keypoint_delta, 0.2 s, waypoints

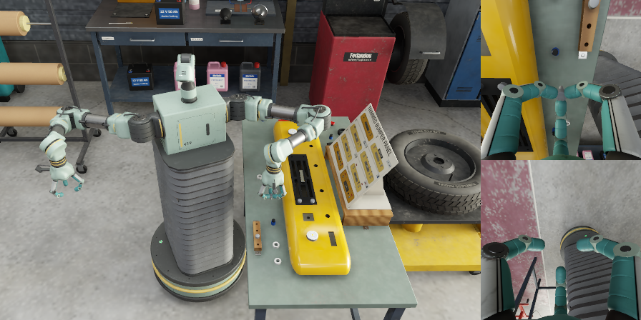R -699 1254 1259, 0 100 0, 49 0 87, 54, tips 0 -35 136, 30 17 136, -30 17 136. L 152 1263 1245, 0 100 0, -85 0 -52, 12, tips 0 14 132, 12 -7 132, -12 -7 132. Base. Camera 1382, 1 65 76, 100 -2 0

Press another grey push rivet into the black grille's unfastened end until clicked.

R501500499501500504496500497t500499500i500500500m500500500 L544491580511500508491500495t500481484i476514475m525515475 B500500500
